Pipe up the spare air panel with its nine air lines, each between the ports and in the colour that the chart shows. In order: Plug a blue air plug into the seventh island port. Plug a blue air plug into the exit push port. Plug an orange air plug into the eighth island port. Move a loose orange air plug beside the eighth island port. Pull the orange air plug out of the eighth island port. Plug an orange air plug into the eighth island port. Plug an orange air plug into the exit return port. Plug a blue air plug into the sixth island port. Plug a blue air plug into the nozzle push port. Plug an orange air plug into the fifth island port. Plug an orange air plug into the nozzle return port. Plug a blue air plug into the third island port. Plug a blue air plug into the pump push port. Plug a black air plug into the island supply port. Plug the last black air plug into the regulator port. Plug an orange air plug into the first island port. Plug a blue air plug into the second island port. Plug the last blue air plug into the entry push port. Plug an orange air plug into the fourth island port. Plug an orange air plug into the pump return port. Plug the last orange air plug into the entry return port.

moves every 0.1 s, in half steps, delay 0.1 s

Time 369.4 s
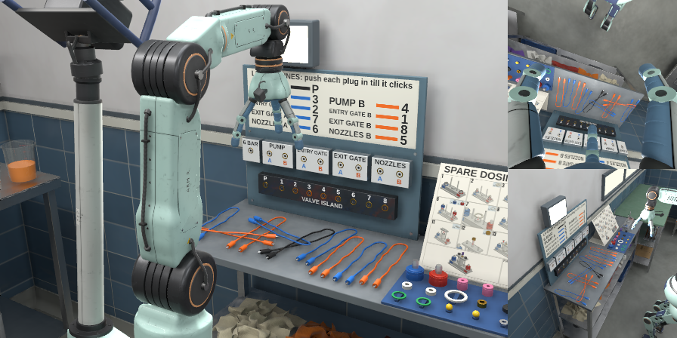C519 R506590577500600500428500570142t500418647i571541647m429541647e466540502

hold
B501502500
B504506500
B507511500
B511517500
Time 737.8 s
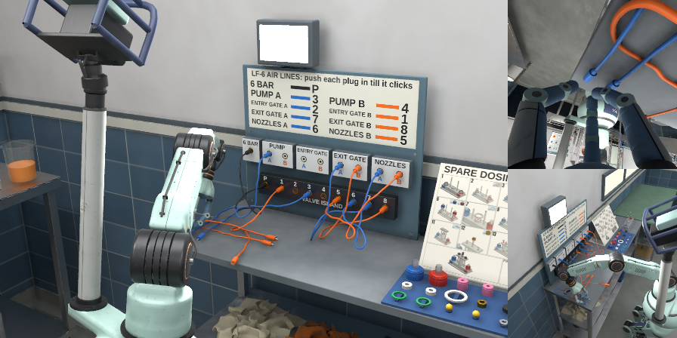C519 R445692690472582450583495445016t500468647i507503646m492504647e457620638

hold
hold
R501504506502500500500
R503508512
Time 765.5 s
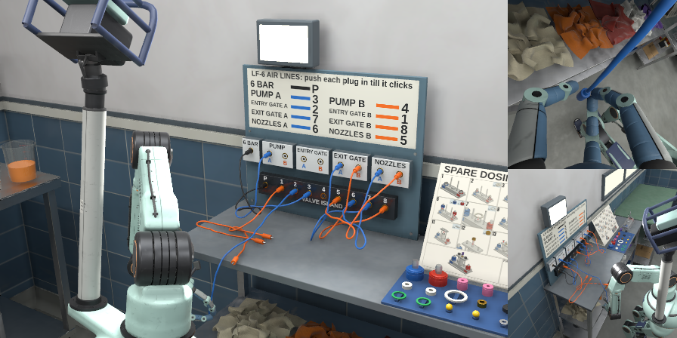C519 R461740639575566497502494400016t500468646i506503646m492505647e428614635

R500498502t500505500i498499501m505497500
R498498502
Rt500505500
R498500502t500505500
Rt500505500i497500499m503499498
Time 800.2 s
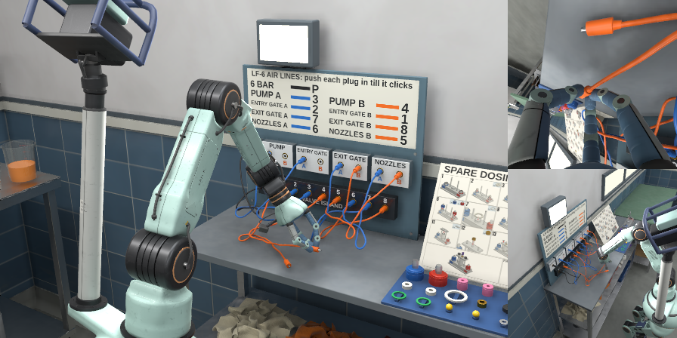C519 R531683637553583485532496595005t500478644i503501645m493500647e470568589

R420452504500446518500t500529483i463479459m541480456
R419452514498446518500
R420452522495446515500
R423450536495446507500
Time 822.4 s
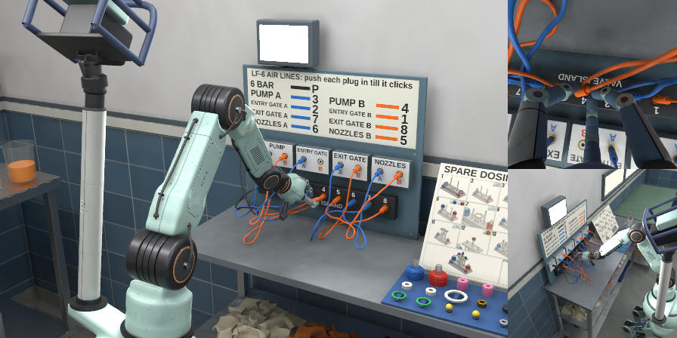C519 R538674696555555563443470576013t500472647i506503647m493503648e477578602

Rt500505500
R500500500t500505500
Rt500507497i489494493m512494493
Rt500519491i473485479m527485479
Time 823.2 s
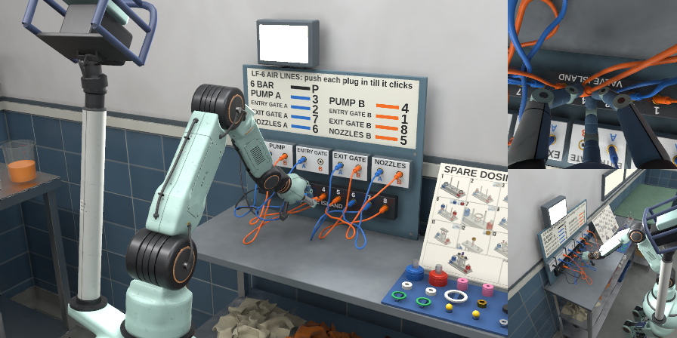C519 R538674696555555563443470576005t500478645i505502647m496500646e477578602

R502486496498500502500
R501474492494498503500i468483471
R501472492488498505500
R502474496485496508500
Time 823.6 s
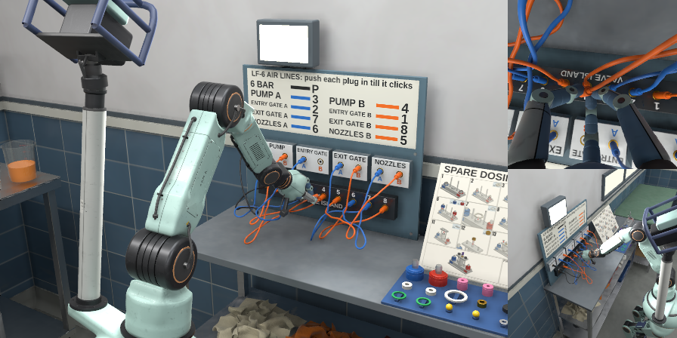C519 R538669694554559561443472577005t500478645i505502647m496500646e476575598

R500482498485496508500
R498486500488496505500
R498488498488494505500
R500488498488494505500
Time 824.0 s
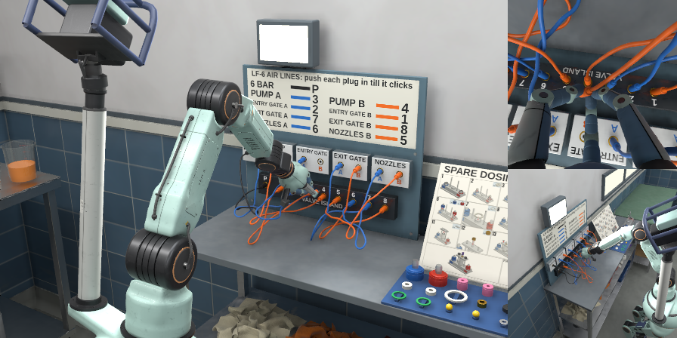C519 R538666694548567556442477578005t500478645i505502647m496500646e475574596

R502488498488494503500
R502490498488494503500
R500486498486492505500
R500482498484488506500
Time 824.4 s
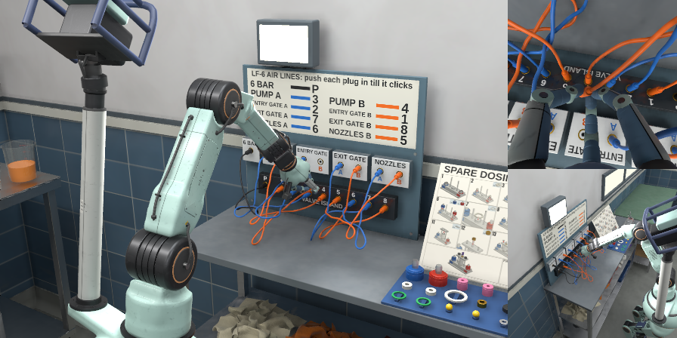C519 R538664693543574552439482577005t500478645i505502647m496500646e475573595

R498474496483482506500
R497464494484474504500
R494450497489466495500
R494442501495460486500
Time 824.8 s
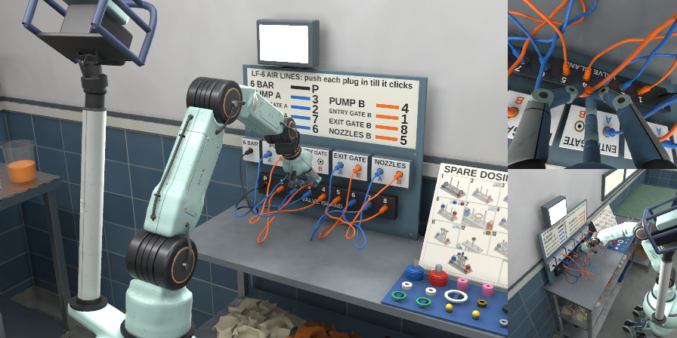C519 R537658692534579550428488568005t500478645i505502647m496500646e476572594

R501446514496460482500
R509456525498464482500
R515476531499478490500
R515492527498490496500
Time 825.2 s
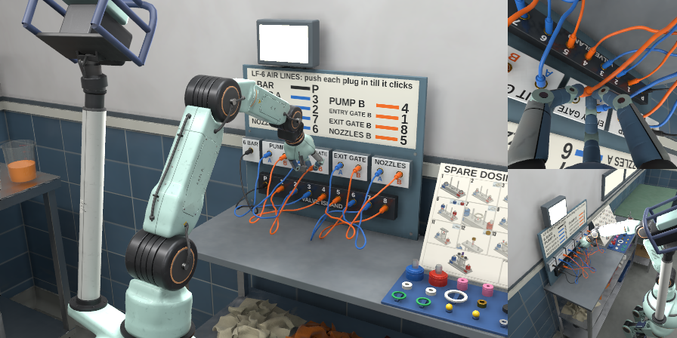C519 R538647697528577557411499546005t500478645i505502647m496500646e476572592

R510498515
R505500506
hold
R500500500
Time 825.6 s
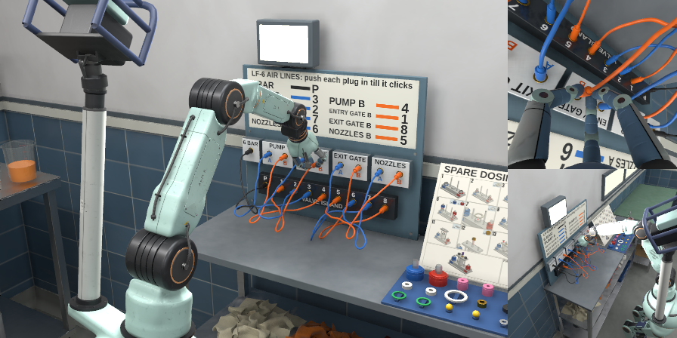C519 R539646699528577557410500544005t500478645i505502647m496500646e477573594

hold
R505500506500498500500
R509500511498496502500
R509502513
R507502513
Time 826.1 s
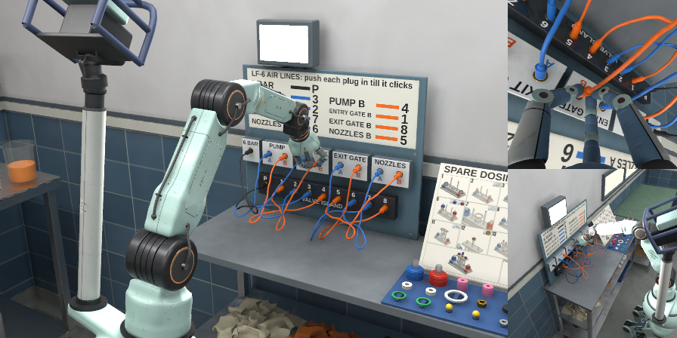C519 R540647701526578557410499543005t500478645i505502647m496500646e479575596

R507500511
R507500509
R505502510t500526486i464481466m534483467
R507502511t500529484i462479461m537481462
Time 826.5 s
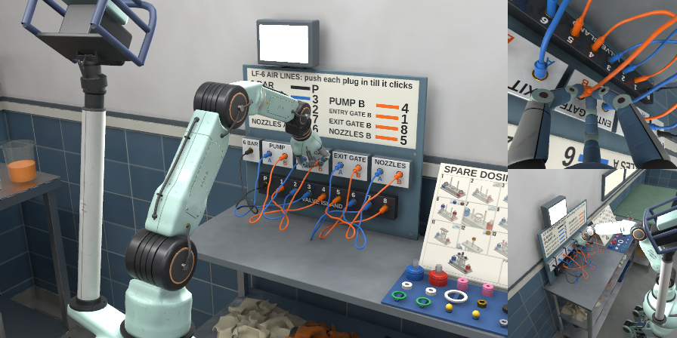C519 R541646702526578557410499543005t500478645i506502647m496500646e480576597

R505502512t500531481i459478455m539480457
hold
hold
hold
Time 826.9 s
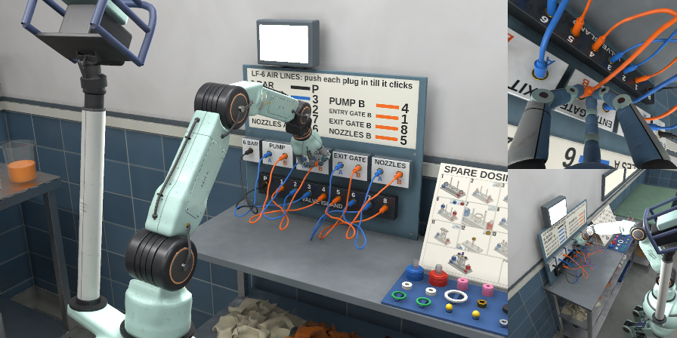C519 R542646703526578557410499543004t500479644i506502647m497500646e480577597

R505502510
R507504511
R507504513
R508504515
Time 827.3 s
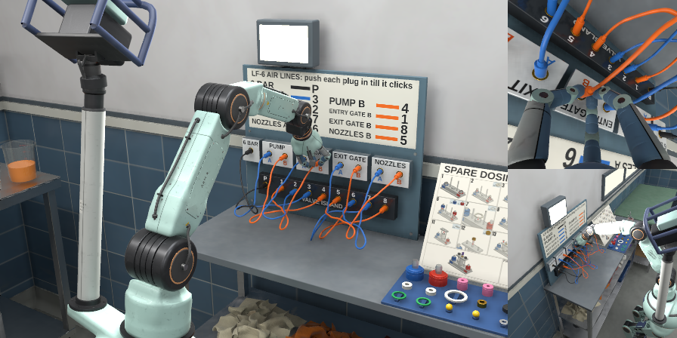C519 R542646703526578557410499543004t500479644i506502648m497501646e480577598

R508504515
R508504517
hold
R505504512
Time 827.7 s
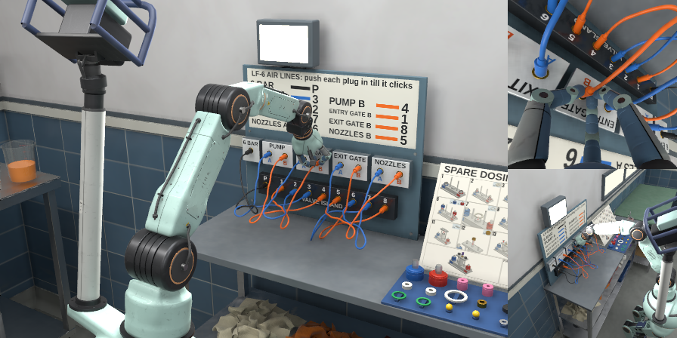C519 R542646704526578557410499543004t500479644i506502648m497501646e480578599

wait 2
R503504506
R500502502
R498502500
R496502498
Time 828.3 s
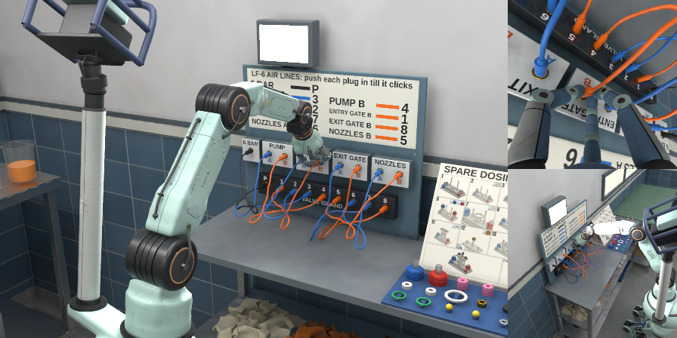C519 R542646704526578557410499543004t500479644i506503648m497501646e480577598

hold
Rt500527485i461479460m536480462
Rt500529483i459477455m538479457
hold
Rt500513493i471484474m527486476
Rt500485500i500501498m496503501
